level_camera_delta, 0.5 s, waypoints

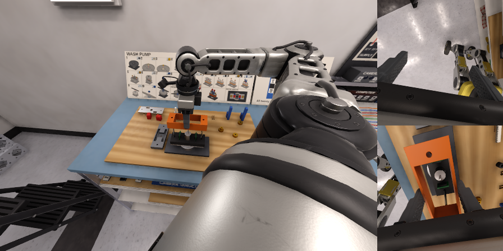R -4 322 357, 0 100 0, 11 0 99, 55. L -423 112 -207, 0 100 0, 63 0 77, 110. Base. Head -51 45. Camera 500, 0 70 71, 100 0 0

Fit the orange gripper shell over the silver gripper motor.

R500525500500500500490 L500500500
